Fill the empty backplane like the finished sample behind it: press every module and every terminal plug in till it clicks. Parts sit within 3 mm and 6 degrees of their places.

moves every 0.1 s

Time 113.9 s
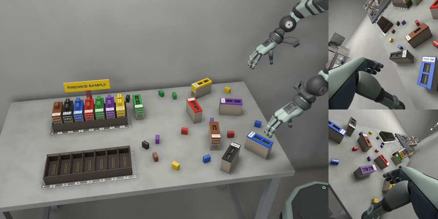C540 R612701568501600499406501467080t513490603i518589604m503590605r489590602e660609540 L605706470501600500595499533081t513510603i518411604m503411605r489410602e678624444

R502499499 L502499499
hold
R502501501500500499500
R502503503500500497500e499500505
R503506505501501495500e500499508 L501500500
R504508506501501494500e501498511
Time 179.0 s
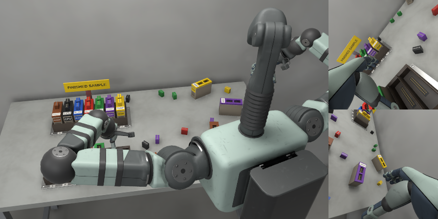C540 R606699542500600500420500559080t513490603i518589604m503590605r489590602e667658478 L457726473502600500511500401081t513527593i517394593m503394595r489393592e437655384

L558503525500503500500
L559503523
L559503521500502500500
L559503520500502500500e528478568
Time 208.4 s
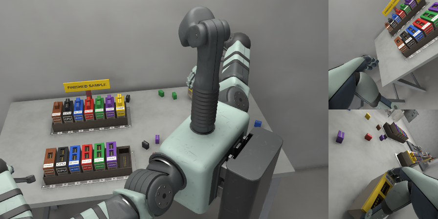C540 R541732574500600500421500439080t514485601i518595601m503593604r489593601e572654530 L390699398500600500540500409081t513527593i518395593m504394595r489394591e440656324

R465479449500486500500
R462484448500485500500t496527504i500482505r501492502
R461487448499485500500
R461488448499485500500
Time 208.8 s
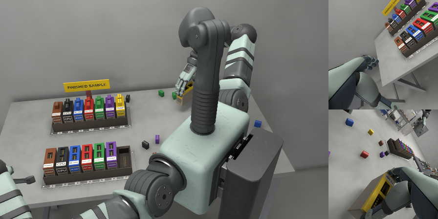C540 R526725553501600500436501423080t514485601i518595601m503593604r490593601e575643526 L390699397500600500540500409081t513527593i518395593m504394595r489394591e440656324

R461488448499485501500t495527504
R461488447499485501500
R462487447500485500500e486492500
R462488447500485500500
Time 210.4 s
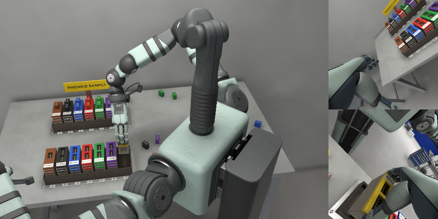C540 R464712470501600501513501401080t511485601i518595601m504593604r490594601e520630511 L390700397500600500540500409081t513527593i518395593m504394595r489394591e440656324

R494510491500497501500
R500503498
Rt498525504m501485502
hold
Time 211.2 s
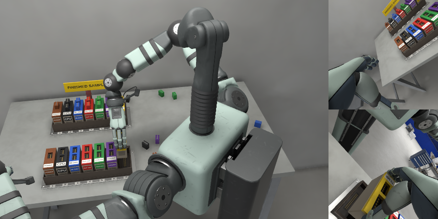C540 R463714469500600501515501401080t512485601i518595601m504593604r490594601e516631510 L390699397500600500540500409081t513527593i518395593m504394595r489394591e440656323

R502499502
Rt499524504i498482505r500491503
hold
hold
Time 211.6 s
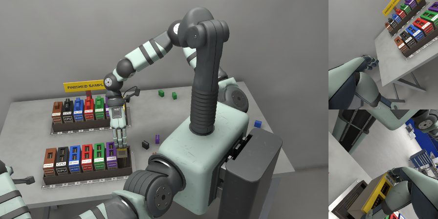C540 R463714469500600501515500401080t513485601i517595601m503593604r490593601e516631510 L390699397500600500540500409081t513527593i518395593m504394595r489394591e440656324

R502502499500499498500
R503506498501499495500r501490503
R503518498
R502527499
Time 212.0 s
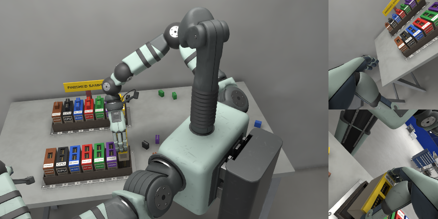C540 R463719468505600501516501401080t513485601i517595601m503593604r490593601e513633509 L390699397500600500540500409081t513527593i518395593m504394595r489394591e440656324

R502526500
R502519501t496524504
R502515500
R502513500
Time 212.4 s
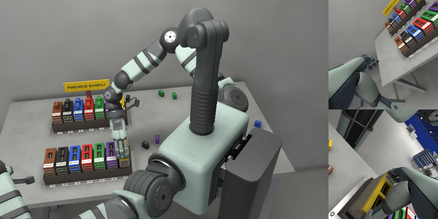C540 R463728468505600501516501401080t513485601i517594601m503593604r490593601e510638509 L390699397500600500540500409081t513527593i518395593m504394595r489394591e440656324

R501513500e493511501
R501513500t495524504i500483505e493512501
R502513500e494511501
R502514500
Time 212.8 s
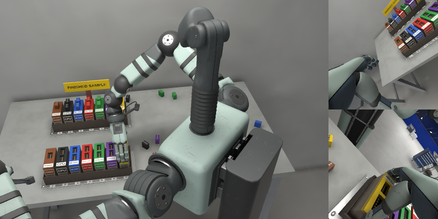C540 R463732468504600501516501401080t513484601i518594601m504593604r490593601e508641510 L390699397500600500540500409081t513527593i518395593m504394595r489394591e440656323

R502515501
R502517501
R502513501
Rt501531504m500488501r499493502
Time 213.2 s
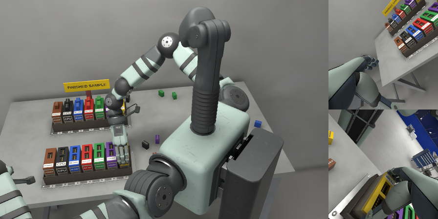C540 R463735468504600500516500401080t513484601i518594601m504593604r490593601e507643510 L390699397500600500540500409081t513527593i518395593m504394595r489394591e440656324

R502510500501500499500
hold
Rt499522504i499487504m500491501r500494502
R503505499t499507502i500495502m500497501r500498501
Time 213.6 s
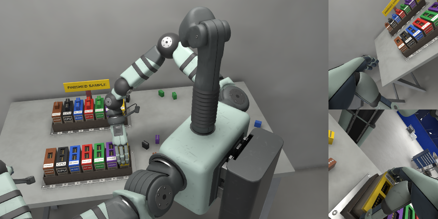C540 R463735469504600500517500401080t514486601i518596600m504594603r490594601e507643510 L390699397500600500540500409081t513527593i518395593m504394595r489394591e440656324

R503501499t499499499i500499500m500499500r500499500
R502500499t499498499i500499500m500499500r500499500
Ri500499500m500500499r500500499
Rt499499499i500501500m500501499r500501500
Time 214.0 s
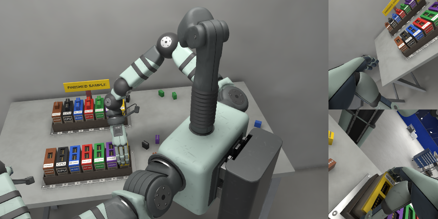C540 R463735468505600501516500401080t514482600i519597600m504595603r490595600e507643509 L390699397500600500540500409081t513527593i518395593m504394595r489394591e440656323

R502499500t499498498i500503498m500503498r500503498
Rt503494496i499507496m500508495r500508495
R502496500t498491493i499509493m500510493r500508494
R502484500t497492494m500508494r499509494
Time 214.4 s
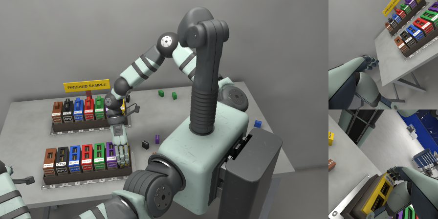C540 R463733468505600501516501401080t514474595i518604595m504603597r490603595e507642509 L390699397500600500540500409081t513527593i518395593m504394595r489394591e440656323

R502473500t498496496i500503497r499505496
R502478500t500500499
hold
hold
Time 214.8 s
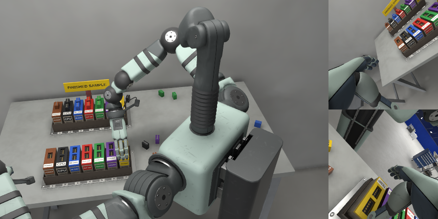C540 R464726468505600502516501401080t513473592i518606593m504606595r489606592e510638509 L390699397500600500540500409081t513527593i518395593m504394595r489394591e440656323

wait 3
R502500500
hold
hold
Rt500500501i500499501
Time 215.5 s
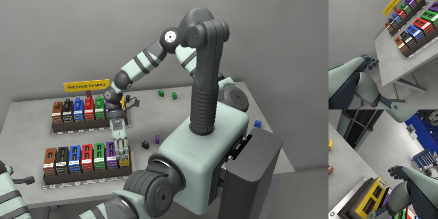C540 R463727468505600502516501401080t513473592i518606593m504606595r489606592e510638509 L390699397500600500540500409081t513527593i518395593m504394595r489394591e440656323

Rt500503504i501495505m500498502r500493503
Rt502508507i501489509m501493506r500465506
Rt502513508i502485509m501487508r501435486
Rt501513507i501487507m502486508r502439466
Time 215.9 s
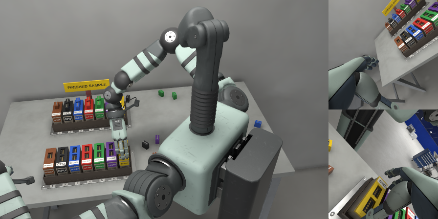C540 R463727468505600502516501401080t514483600i519594602m504597602r490554590e510638509 L390699397500600500540500409081t513527593i518395593m504394595r489394591e440656323

Rm501490505r501465460
Rt499505502r501490475
Rt498502501
Rr501500497
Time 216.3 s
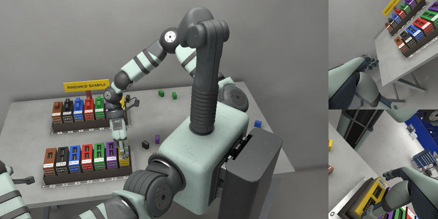C540 R463727468505600502516501401080t513489603i520589604m505590605r491534557e510638509 L390699397500600500540500409081t513527593i518395593m504394595r489394591e440656323

R505500507500502500500t499503501i500497501m500496500
R511501520500507500500t500507501i500493501m500493500r500500499
R518502536500513501500t500510501i500491501m500490500
R524502550500518501500t500511500i500490500m500489500e541503529
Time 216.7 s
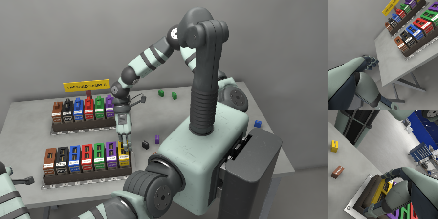C540 R468728479505600501503501400070t513498605i519581606m505581605r491534556e516637514 L390699397500600500540500409081t513527593i518395593m504394595r489394591e440656323

R528502558500521501500t500510500i501490500m500489500
R529503560500522501500t500510500i501490500m500489500
R529503560500523501500t500511500i500489500m500489500
R529503559500523500500t500512500i500489500m500489500
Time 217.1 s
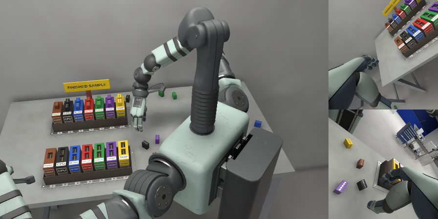C540 R479729503503600499471500404044t513510605i520567606m505567605r491534556e537639525 L390699397500600500540500409081t513527593i518395593m504394595r489394591e440657323

R529503559501522500500t500503500i500499500m500499500
R529502559501522501500t501513498i499495499m500494499r500500498e541511509
R529502559501522501500t499500500i500497500m500498500r501500500e538512507
R529503559501522501500t500502500i500495500m500495500r500500501e532513505
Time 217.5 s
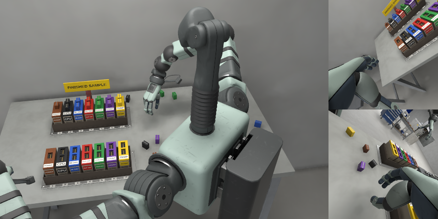C540 R491730528502600499442500419031t513518604i520562605m505562605r492534555e555643529 L390699397500600500540500409081t513527593i518395593m504394595r489394591e440657323

R528503559501522500500t500504500i500497500m500498500r500500501e526512503
R528503559501522500500t501518496i499492498m500492498r500500498e523512502
R528503559501522501500t500499500i500499500m500499500r500500499e517513502
R528503558501522501500t500495501m500501501r500500501e514513502
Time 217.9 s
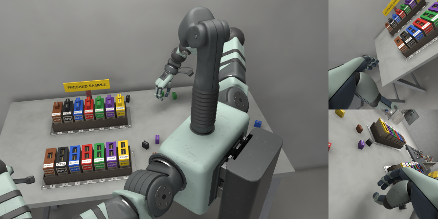C540 R502732553501600499419500441020t513525603i519557605m505558604r492534554e565648530 L390699397500600500540500409081t513527593i518395593m504394595r489394591e440656324

R528506557501522500500i501504501r500500501e508515503
R527511556501521500500e501520505
R522518546501517500500i500501500
R515524530501512500500
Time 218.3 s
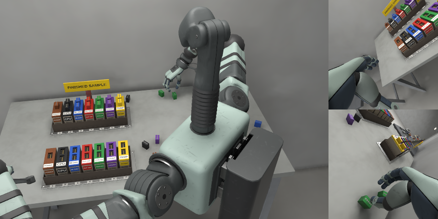C540 R512738575500600499406500465029t513519605i520560605m505560605r492534555e567656532 L390699398500600500540500409081t513527593i518395593m504394595r489394591e440656324

R508521515501506500500
R503510505
R500501500
hold
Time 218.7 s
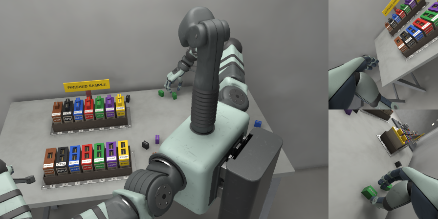C540 R513742578500600500405500469029t513518605i520560605m505560605r492534555e565661533 L390699397500600500540500409081t513527593i518395593m504394595r489394591e440656324

hold
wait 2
R500499498
hold
hold
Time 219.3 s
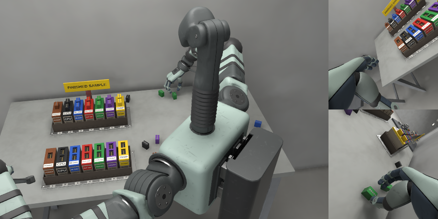C540 R513742577500600500405500469029t513518605i520560605m505560605r492534555e566660533 L390699397500600500540500409081t513527593i518395593m504394595r489394591e440656324

hold
R501507499501501501500t500504500i500497500m500496500
R501514499t500506500i500495500m500494500
R501516498500501500500i500495500
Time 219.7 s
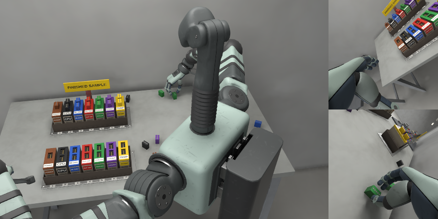C540 R513746577500600500405500470021t513522605i520557605m505555606r492534555e566662533 L390699397500600500540500409081t513527593i518395593m504394595r489394591e440656324

R500512499t500505500i500495500m500494500
R500507499t500504500i500495500m500494500
Rt500504500i500495500m500494500
Rt499500500i500495500m500500499
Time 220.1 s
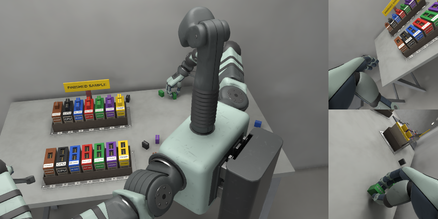C540 R512749577500600500405500470013t513525605i520551606m505551606r492534555e565664533 L390699397500600500540500409081t513527593i518395593m504394595r489394591e440656324

Ri500494500
Rt500505498i500498499m500496498
Rt501511497i499498498m500494498r500500499
R500497498t502515496i499497498m500492498r500500497
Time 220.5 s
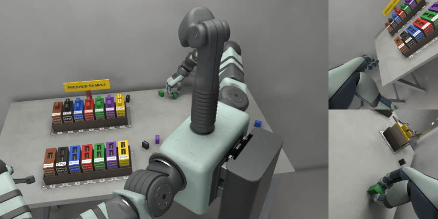C540 R513749577500600500405500470012t513525604i520550605m505550605r492534555e565664533 L390699398500600500540500409081t513527593i518395593m504394595r489394591e440656324

R497487493i499495498
R491477485500501500500
R480473470r500500498
R470475457500502500500r500500498
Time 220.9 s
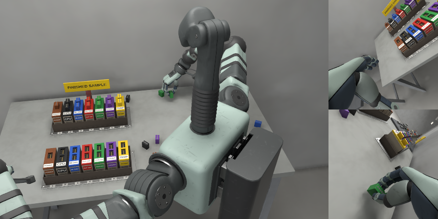C540 R506740568500600500404500471011t513526605i520551605m506550606r492534552e569658532 L390699398500600500540500409081t513527593i518395593m504394595r489394591e440656324

R464480449500502500500
R463484447500502500500r500500498e506493497
R463487447499502500500
R463487447499503501500
